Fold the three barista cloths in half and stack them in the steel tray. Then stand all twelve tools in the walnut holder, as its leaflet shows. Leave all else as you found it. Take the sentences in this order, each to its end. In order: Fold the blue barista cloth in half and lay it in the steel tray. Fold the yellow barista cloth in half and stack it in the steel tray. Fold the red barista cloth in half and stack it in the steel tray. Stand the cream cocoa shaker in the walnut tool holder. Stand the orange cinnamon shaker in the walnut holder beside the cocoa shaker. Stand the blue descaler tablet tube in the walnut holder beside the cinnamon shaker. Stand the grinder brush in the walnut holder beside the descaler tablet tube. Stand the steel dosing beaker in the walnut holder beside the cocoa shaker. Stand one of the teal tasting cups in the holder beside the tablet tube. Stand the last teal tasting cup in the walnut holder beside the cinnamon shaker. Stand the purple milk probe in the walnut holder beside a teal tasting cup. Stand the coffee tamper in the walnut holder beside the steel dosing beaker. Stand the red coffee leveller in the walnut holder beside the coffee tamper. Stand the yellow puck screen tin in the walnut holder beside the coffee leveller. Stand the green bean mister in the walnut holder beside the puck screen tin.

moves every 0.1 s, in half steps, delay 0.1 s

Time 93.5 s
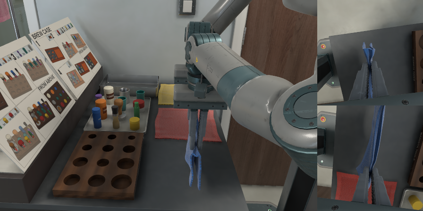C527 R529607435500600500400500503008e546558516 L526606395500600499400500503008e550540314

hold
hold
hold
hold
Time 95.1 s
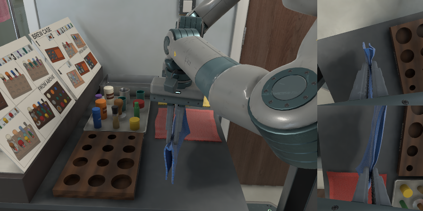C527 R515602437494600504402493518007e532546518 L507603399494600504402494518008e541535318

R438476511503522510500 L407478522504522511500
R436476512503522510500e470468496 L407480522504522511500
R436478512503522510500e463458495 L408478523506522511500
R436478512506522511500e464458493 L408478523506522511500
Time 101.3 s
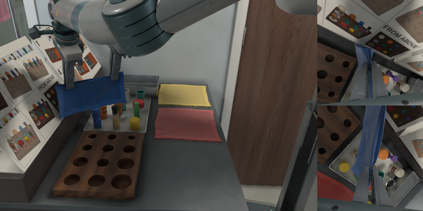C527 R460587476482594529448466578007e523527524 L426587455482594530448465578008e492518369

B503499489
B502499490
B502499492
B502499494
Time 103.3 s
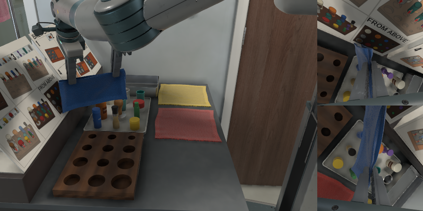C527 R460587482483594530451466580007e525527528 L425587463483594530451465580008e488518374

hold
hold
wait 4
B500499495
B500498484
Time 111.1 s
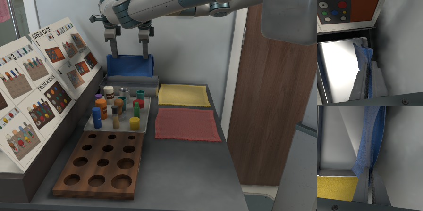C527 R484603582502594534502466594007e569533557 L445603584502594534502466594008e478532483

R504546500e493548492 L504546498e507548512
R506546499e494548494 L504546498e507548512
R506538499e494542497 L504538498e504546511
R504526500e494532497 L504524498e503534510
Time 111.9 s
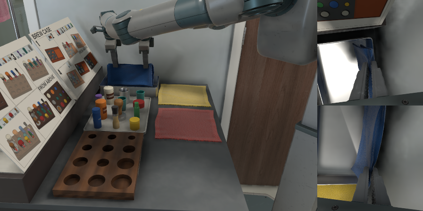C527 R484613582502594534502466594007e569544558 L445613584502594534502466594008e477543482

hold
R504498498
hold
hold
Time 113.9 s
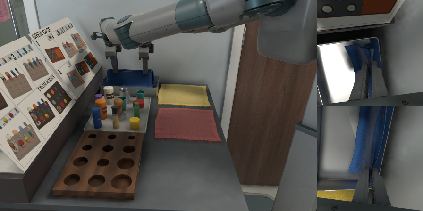C527 R484621578502594534502466594007e569548554 L445621581502594534502466594008e477547480

R503512469 L503510469
R502512471 L501510470
R504510475 L502510474
R505508479 L502510478
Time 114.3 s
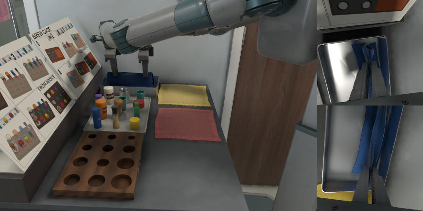C527 R484623574502594534502466594007e568550552 L444623576502594534502466594008e475550474

R505506484 L503506485
R504504486 L503504489
hold
hold
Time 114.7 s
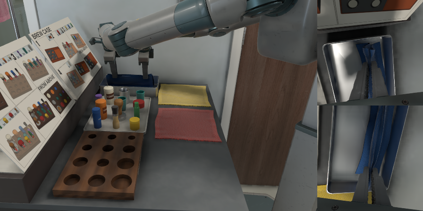C527 R484624571502594534502466594007e568551551 L444624574502594534502466594008e475551472

R504498498
L504498498
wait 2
R504490503502500499500 L503488501501500502500
R504482507 L504480503503500501500
R504468511504500500500 L503466505505500502500
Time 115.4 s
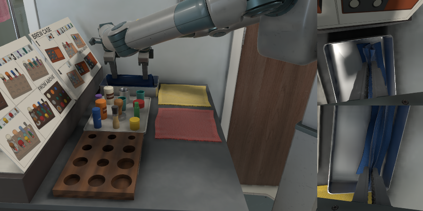C527 R484624571502594534502466594007e568550551 L444624574502594534502465594008e474551471

R505458513507500501500 L505458509507498501500
R506448515509500500500 L505448513509498500500
R505444518511500499500 L504442516509498500500
R503440519511500499500 L504438516511500499500
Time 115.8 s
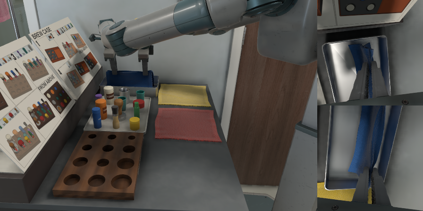C527 R484617574502592538502462592007e568548554 L445617576502592538501462592008e473549469

R503440519511498499500 L502438517511500499500
R505440522511498499500 L503440519511500499500
R506442527512498500500e495468516 L504442523512498500500
R507452537513498499500 L505452534513498499500
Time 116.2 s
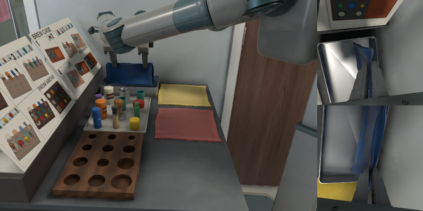C527 R484607578502590544500456590007e568544557 L444607579502590544501456590008e471546468

R506462547516498500500 L506462545516498500500
R505476554518498499500 L507474553518498499500e511496528
R506486561518500499500 L505486559518498499500
R505494559518500499500 L504492557518498499500
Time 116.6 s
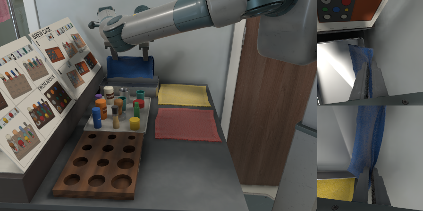C527 R485602585502586551499449586007e569541559 L445602586502586551500449586008e472545471

R506496556516498500500 L504496553516498500500
R506496549513498499500 L505496545514498501500
R507496542512498500500 L505496538512498500500
R506496531509500500500 L506496531510500501500
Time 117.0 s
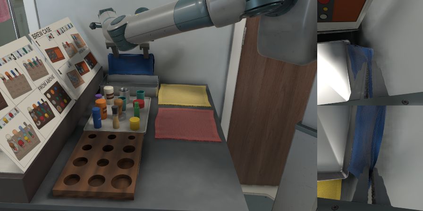C527 R485602594502581559499441581007e569540560 L445602595502581558499442581008e475547476

R505498522507500501500 L505498522507500501500
L502496512
L503496505
hold
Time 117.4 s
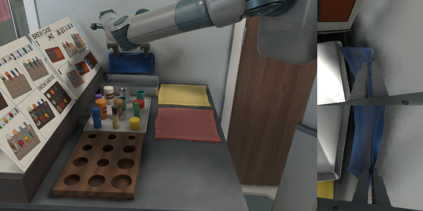C527 R485602598502579561499439579007e569540560 L445602599502579561499439579008e476547478

R504498500
hold
hold
hold
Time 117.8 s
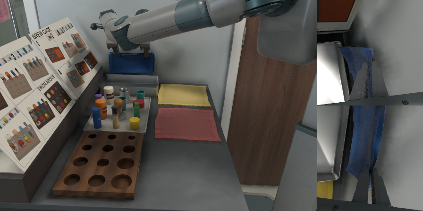C527 R485602598502579562499439579007e569540560 L445602599502579561499439579008e476547478

hold
hold
hold
hold
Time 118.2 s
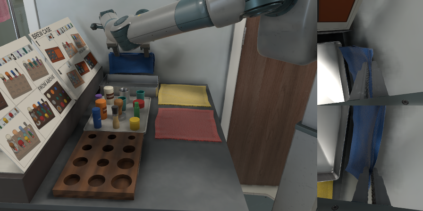C527 R485602598502579561499439579007e569540560 L445602599502579561499439579008e476547478

hold
hold
hold
hold
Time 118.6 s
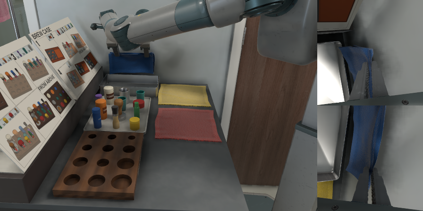C527 R485602598502579561499439579007e569540560 L445602599502579561499439579008e476547478

hold
R504502498 L504502503
R504506498500502500500 L505508504501502502500
R505516497500506500500 L504516507501506502500
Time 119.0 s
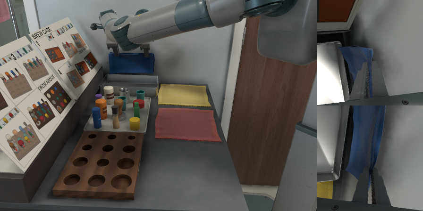C527 R485603598502579561499439579007e569541560 L445603599502579561499439579008e476547478

R505522497500508500500 L504522507
R505528497 L502528504502506499500
R504532498 L504532500
R503534494 L503534494500502500500
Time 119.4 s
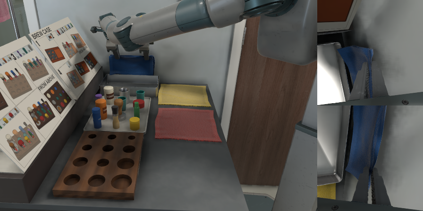C527 R485607598504579561501439579007e567542556 L445607600504579562502438579008e479549481

R505534488 L503534489
R505532479496500502500 L503530480496498502500
R503526473492498502500 L502526471492498502500
R502520467489498501500 L501520465489498501500
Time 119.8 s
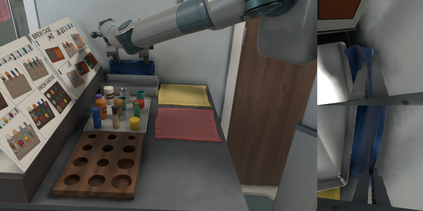C527 R485614595504581559501441581007e567545554 L445614597503580559501440580008e479551480

R505518463489498501500 L504518461489500501500
R504518461489500501500 L504518461491500500500
R504518461489500501500 L503518460491500500500
R502516462491500500500 L501518461489500501500
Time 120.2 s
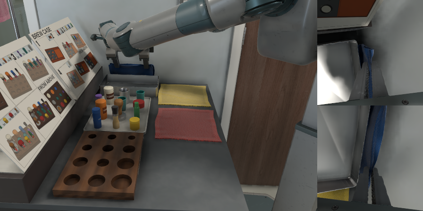C527 R485617589503584555501445584007e568547553 L445617592503583556501444583008e477552476

R503518464491500500500 L502518462489500501500
R503520464491500500500 L503520464489500501500
R504522466489500501500 L501522465491500500500
R504522466491500500500 L502520467491500500500
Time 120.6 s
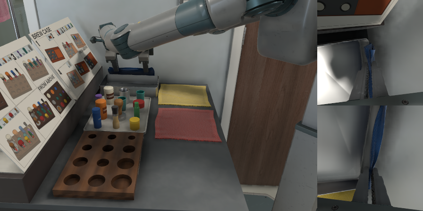C527 R485620583503586550501450586007e567549551 L445620586502586551502449586008e476553473

R503520469491500500500 L503520469491500500500
R503518473494500501500 L503518473
R504514477494500501500 L503514476494500501500
R504512482494500501500 L503510480494500501500
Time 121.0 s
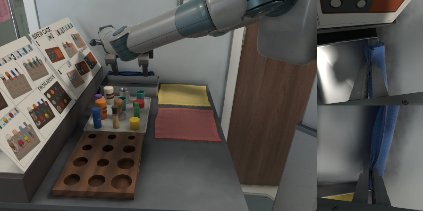C527 R484624579503588547501453588007e567551550 L445624581502588547502453588008e476555470

R504508486 L502506487
L502504492
hold
hold
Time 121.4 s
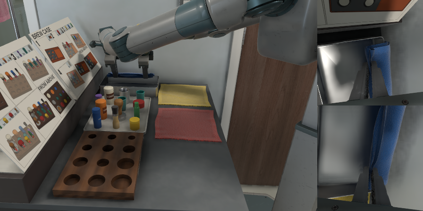C527 R484625577503589545501455589007e567551549 L444625579502589546502454589008e476555470

L504496498
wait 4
R504500495 L503500496
R505504493498500501500 L502504492497500499500
R505510488 L504510486
R505516484496500502500 L504514482496500500500
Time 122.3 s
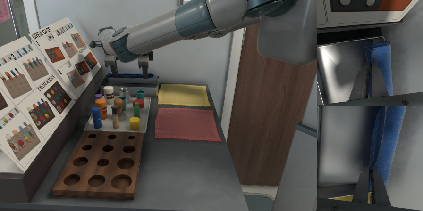C527 R484626576502589545501455589007e567552549 L444626578502589545501455589008e476555470

R505520479496500500500 L503518480496500500500
R503522476496502500500 L502520478496500500500
R503522476496502500500 L503524476496500500500
R504524475496500500500 L503524476496500500500
